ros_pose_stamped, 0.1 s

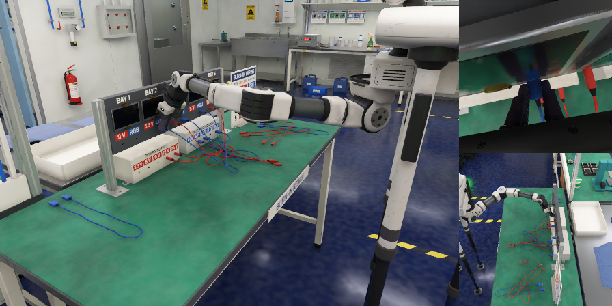R 966 93 170, 50 -4 -86, -7 -100 1, 19. Base. Camera 165 1074 587, 42 -82 -39, -89 -46 -1
pose: {position: {x: 0.9664, y: 0.0932, z: 0.1701}, orientation: {x: 0.965, y: -0.030, z: 0.261, w: 0.014}}
gripper: {position: 0.0189}
base: {forward: 0.0000, left: 0.0000, turn_left: 0.000}

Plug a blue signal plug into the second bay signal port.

pose: {position: {x: 0.9653, y: 0.0935, z: 0.1703}, orientation: {x: 0.966, y: -0.034, z: 0.258, w: 0.017}}
gripper: {position: 0.0339}
